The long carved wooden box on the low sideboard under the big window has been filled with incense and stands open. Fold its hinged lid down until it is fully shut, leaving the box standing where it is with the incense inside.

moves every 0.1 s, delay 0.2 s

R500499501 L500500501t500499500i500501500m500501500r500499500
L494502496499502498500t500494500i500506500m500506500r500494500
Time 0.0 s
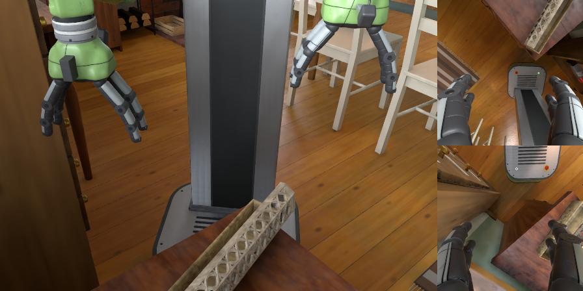C534 R447589391500600500599500488126t518426647i518574647m482574647r482426647e454542466 L548571401500600500401500512126t518574647i518426647m482426647r482574647e554536473

L485506487496506496500t500488500i500512500m500512500r500488500
L477511479494510493500t500489500i500512500m500512500r500488500
R500500500 L471515474493512491500t500491500i500511500m500511500r500489500
L468519472493512490500t500494500i500511500m500511500r500489500e495513479
L467524471492513490500t500495500i500511500m500511500r500489500e493511481
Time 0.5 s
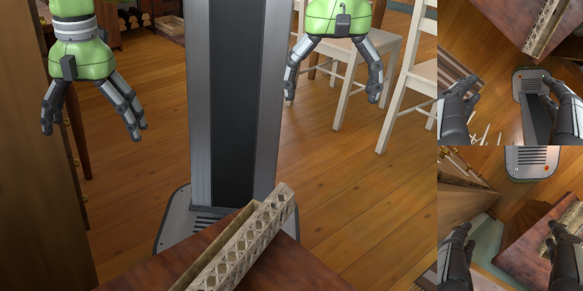C534 R447589391500600500599500488126t518426647i518574647m482574647r482426647e454542466 L541575395507600494403508521107t518562647i518439647m482439647r482561647e554540468

L467527471491513491500t500495500i500511500m500511500r500489500
L467530472491514492500t500493500i500511500m500511500r500489500
L467532472491514491500t500492500i500511500m500511500r500489500
L468537472491514491500t500491500i500512500m500512500r500488500
L471536474492512492500t500491500i500512500m500512500r500488500
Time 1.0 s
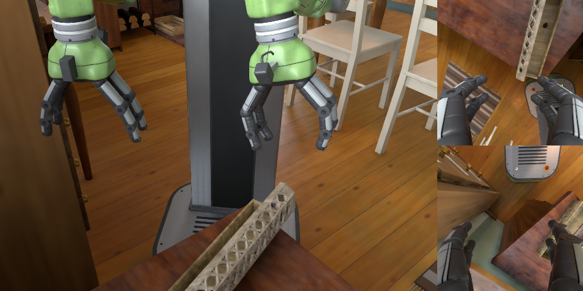C534 R447589391500600500599500488126t518426647i518574647m482574647r482426647e454542466 L525588379522595479413529540082t518552647i518455647m482455647r482545647e550548457

L476532479493510494500t500491500i500511500m500511500r500489500
L484521486495507496500t500492500i500505500m500505500r500495500
L493509495497504499500t500490500i500505500m500505500r500496500
Lt500499499i500503499m500503499r500497499
Lt500491498i500517496m500517496r500483496
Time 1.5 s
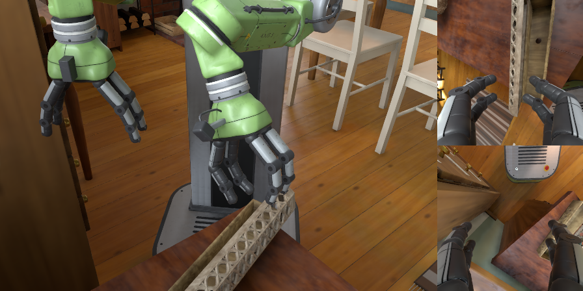C534 R447589391500600500599500488126t518426647i518574647m482574647r482426647e454542466 L512603367529589465426544550054t518539647i518469647m482469647r482531647e542554450

Lt500497500i500501500m500501500r500499500
L501500500t500496501
L501503500t500496500i500500501m500500501r500500501
L502516499t500497500i500496500m500496500r500503500
L503529499r500502500
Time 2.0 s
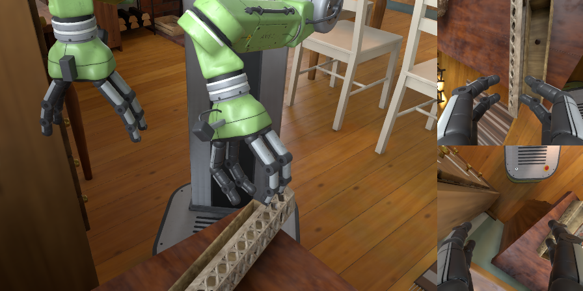C534 R447589391500600500599500488126t518426647i518574647m482574647r482426647e454542466 L513604367528589464426544550042t518532647i518473646m482473646r482527646e543555450

L505535499i500496500m500496500
L505532498
L503523500
L498512502
L492501506
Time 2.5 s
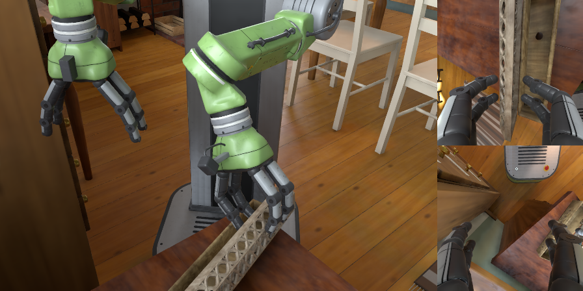C534 R447589391500600500599500488126t518426647i518574647m482574647r482426647e454542466 L514618366529589465426544550042t518529646i518471646m482471646r482528646e543558450

L488496509
L486495511
L487497510t500502500i500499500m500499500r500502500
L490501508
L493505506t500504500i500497500m500496500r500504500
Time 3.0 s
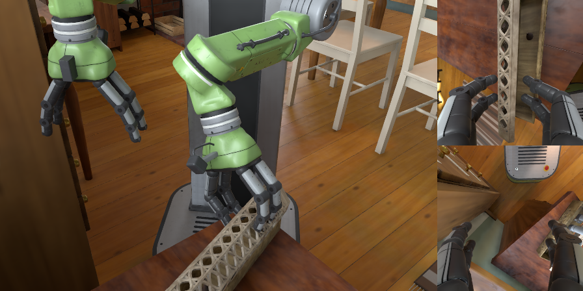C534 R447589391500600500599500488126t518426647i518574647m482574647r482426647e454542466 L509618370528589464426544550042t518529646i518471646m482471646r482529646e542559450

L495506504t500504500i500495500m500495500r500505500
L496504503i500497500m500496500r500504500
L497503503t500504500i500495500m500495500r500505500
L496504504
L495504504
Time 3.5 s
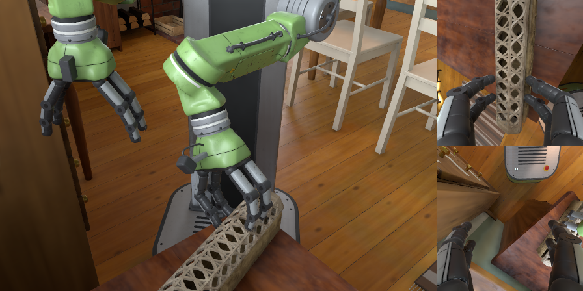C534 R447589391500600500599500488126t518426647i518574647m482574647r482426647e454542466 L506621372528589464426544550051t518534646i518467646m482466646r482534646e541559450

L494503505
hold
hold
hold
hold
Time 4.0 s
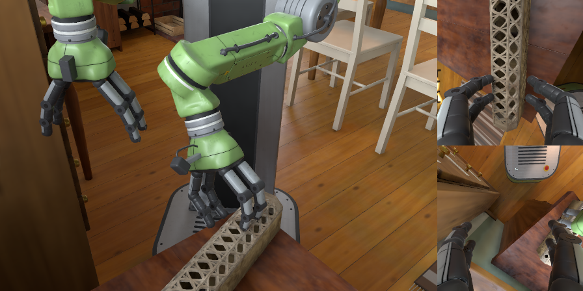C534 R447589391500600500599500488126t518426647i518574647m482574647r482426647e454542466 L504622373528589464426544550057t518536646i518464646m482463646r482537646e540559450

hold
hold
L501499501
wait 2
L500497501t500501500
L499485502t500506500i500494500m500494500r500506500
L498470503t500511500i500488500m500489500r500511500
L496456503t500510500
L495449504i500493500m500493500r500507500
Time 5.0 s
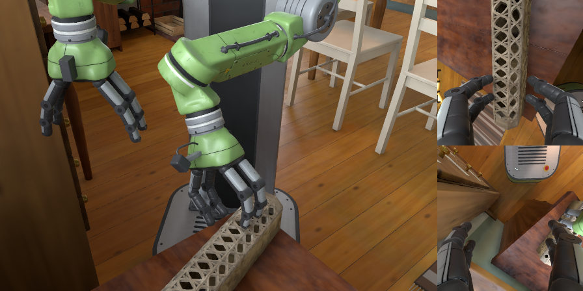C534 R447589391500600500599500488126t518426647i518574647m482574647r482426647e454542466 L503620374528589464426544550059t518538646i518463646m482462646r482538646e540559451

L495453504
L495461504
L497477503
L499491501
hold
